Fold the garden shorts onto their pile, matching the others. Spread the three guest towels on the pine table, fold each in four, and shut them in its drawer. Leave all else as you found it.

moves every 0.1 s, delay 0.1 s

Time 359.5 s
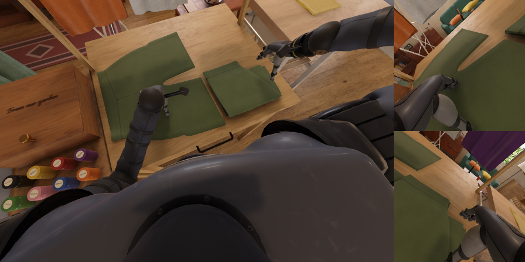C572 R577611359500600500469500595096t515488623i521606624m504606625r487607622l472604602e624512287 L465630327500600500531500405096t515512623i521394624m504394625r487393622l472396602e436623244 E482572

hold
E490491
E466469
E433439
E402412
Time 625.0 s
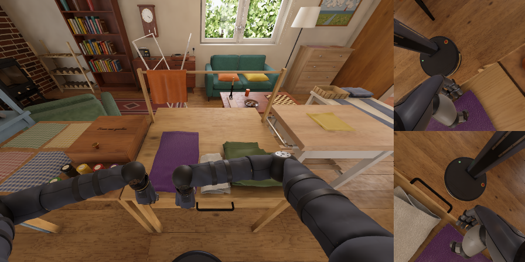C542 R495648314497576565503565424037t515521624i521573625m504573626r488573621l472575609e569588306 L447649318497576565497435576036t515479624i521427625m504428625r487427621l473425609e381587273 E500541

R500495496496500500500 L500495495496500500500
R500491497496500499500 L500490496495500500500
R500485497495500499500 L500484497495500500500
R500478497494500500500 L500479498495500500500
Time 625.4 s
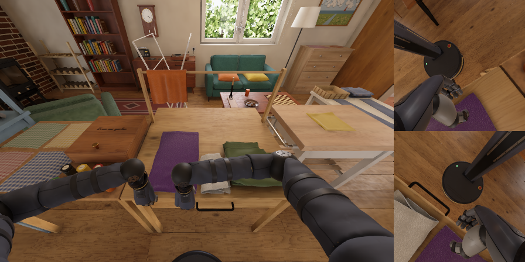C542 R494644312497580560504560420037t515521624i521573625m504573626r488573621l472575609e569586307 L447644316497580560497440580036t515479624i521427625m504428625r487427621l473425609e381585274 E500541

R501474498495500500500 L500475498495500500500
R500475499495500500500 L501475499495500500500
R500480499496500499500 L500479500496500500500
R500487499 L500487500497500500500
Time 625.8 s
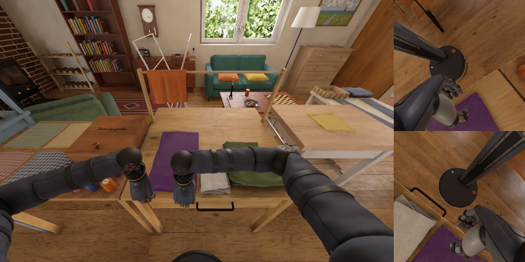C542 R494634311497584553504554416037t515521624i521573625m504573626r488573621l472575609e569582308 L447634315498584554497446584036t515479624i521427625m504428625r487427621l473425609e381581277 E500541

R500494500499500500500 L500494500
hold
hold
R500500500
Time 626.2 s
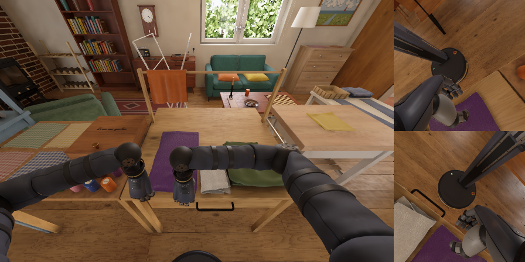C542 R495633311497585553504553415037t515521624i521573625m504573626r488573621l472575609e569581309 L447633315498585553497447585036t515479624i521427625m504428625r487427621l473425609e381581277 E500541

B508500504
B523500512
B538501519
B545501523
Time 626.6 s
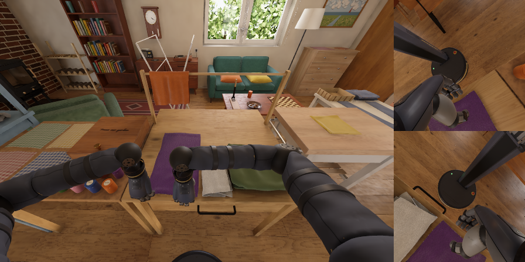C541 R494632311497585553504553416037t515521624i521573625m504573626r488573621l472575609e569582308 L447632316498584554497446584036t515479624i521427625m504428625r487427621l473425609e381581278 E500541

L499503504 B545501522
L499500499 B536500517
L500498496 B520500510
hold
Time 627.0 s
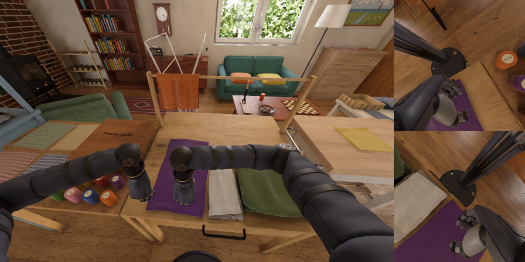C542 R495633310497585552504552415037t515521624i521573625m504573626r488573621l472575609e569581307 L447633314498585552496448585036t515479624i521427625m504428625r487427621l473425609e381581275 E500541

hold
hold
hold
hold
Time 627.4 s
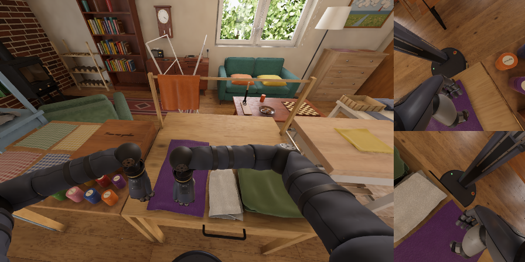C542 R494633311497585553504553415037t515521624i521573625m504573626r488573621l472575609e569582309 L447633315498585553497447585036t515479624i521427625m504428625r487427621l473425609e381581277 E500541

hold
hold
hold
hold
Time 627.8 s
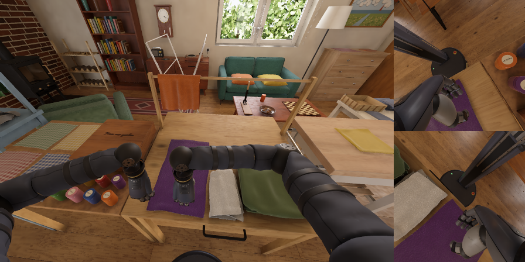C542 R494633311497585553504553415037t515521624i521573625m504573626r488573621l472575609e569581309 L446633315498585553497447585036t515479624i521427625m504428625r487427621l473425609e381581277 E500541

hold
R501499504499504501500 L502499504499497499500
R503497508498508501500 L504496508498493499500
R505495513498512502500 L506494513498490498500
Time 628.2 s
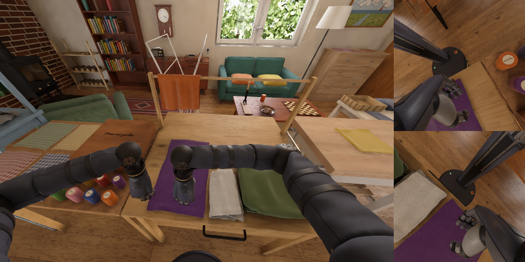C542 R495632312500586552499551414037t515521624i521573625m504573626r488573621l472575609e570582309 L447632316496586551492448585036t515479624i521427625m504428625r487427621l473425609e382581279 E500541

R507494517497516503500 L507494517497487497500
R507495518497518503500 L507495519497486497500
R507495518497517503500 L507495519497486497500
R507495518497517503500 L507495518497486497500
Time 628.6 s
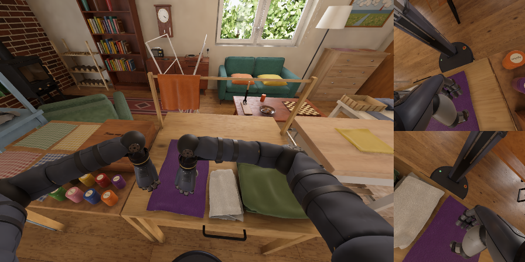C542 R498630320508588547475547415037t515521624i521573625m504573626r488573621l472575609e574582308 L450630324490588546472453584036t515479624i521427625m504428625r487427621l473425609e386582283 E500541

R506496518497517503500 L506495517497486497500
R506496517497517503500 L506496517497486497500
R506496517497517504500 L506496518497485497500
R506497518497517504500 L506497518497485497500
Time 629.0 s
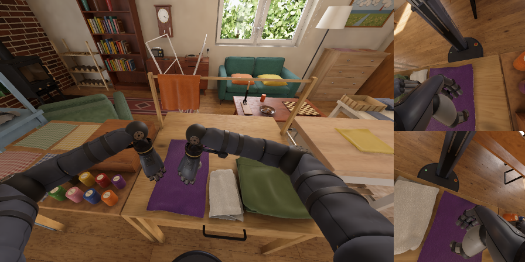C542 R501628327515591539451541423037t515521624i521573625m504573626r488573621l472575609e577582307 L453628332484591538452459578036t515479624i521427625m504428625r487427621l473425609e391583287 E500541

R506498518497518503500 L506497518497486497500
R506498517497518503500 L506497518497486497500
R506498517497517503500 L506498517497486497500
R505498517497517503500 L505498517497486497500
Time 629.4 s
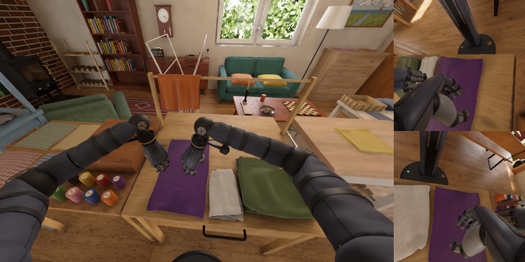C542 R504627335520594529430534438037t515521624i521573625m504573626r488573621l472575609e580583306 L455627339481594529434466567036t515479624i521427625m504428625r487427621l473425609e395584291 E500541

R505498517497517503500 L505498517497486497500
R505498517497517503500 L505499517497486497500
R506499517497517503500 L505499517497486497500
R505499517497517503500 L504499518497486497500
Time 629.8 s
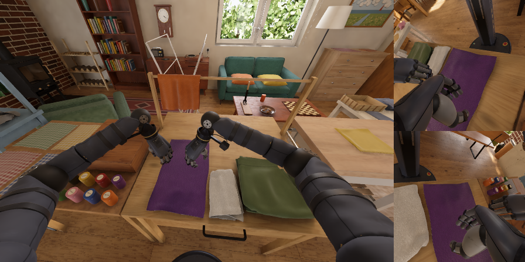C542 R507627342522596519414528457037t515521624i521573625m504573626r488573621l472575609e581583305 L457627346480596520420472553036t515479624i521427625m504428625r487427621l473425609e399584294 E500541

R505500517497517503500 L504499517497486497500
R504500516497517503500 L504500517497486498500
R504500516497517504500 L503500517497486498500
R504499517497517504500e503498500 L503499517497486497500
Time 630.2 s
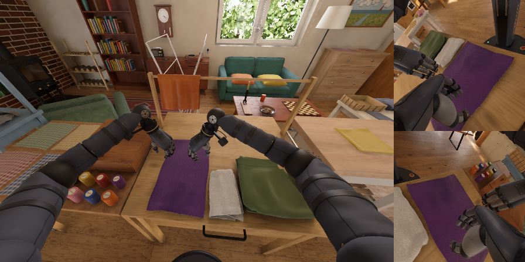C542 R509627349520598508404522480037t515521624i521573625m504573626r488573621l472575609e582584305 L459627354480597510409478535036t515479624i521427625m504428625r487427621l473425609e404584297 E500541

R504499517497517503500 L503499516498485497500
R504499516498517503500 L503499516498485497500
R503500515499517503500 L502500516499484497500
R504501515500518502500 L502501516500483497500
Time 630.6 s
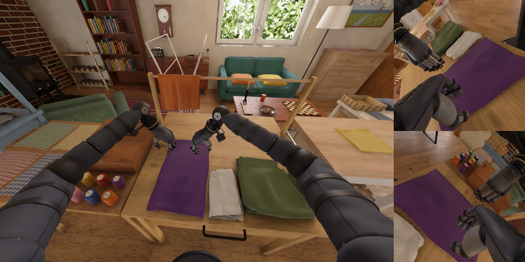C542 R510627356517599499402517505037t515521624i521573625m504573626r488573621l472575609e583584304 L460626361483599503402483513036t515479624i521427625m504428625r487427621l473425609e407584299 E500541

R504502515502518502500 L502502515501483498500
R503502515502517502500 L502502515502483498500e499500499
R502503515502517502500 L502502515502483497500e498500499
R502504514502517502500 L502504515501482497500
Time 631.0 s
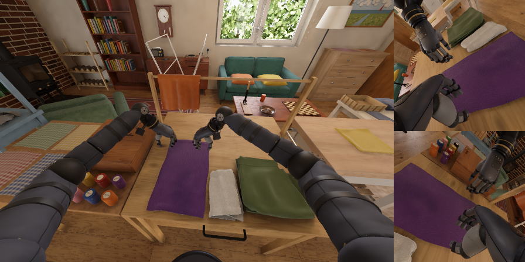C542 R512628363513599497406513532037t515521624i521573625m504573626r488573621l472575609e584585304 L461627368487599500402487487036t515479624i521427625m504428625r487427621l473425609e407585299 E500541

R503505513502517502500 L502505515501482498500
R503505514502517503500 L502505515502482498500
R503505514502517503500 L502506514502483498500
R503506514502517502500 L501506514502483497500
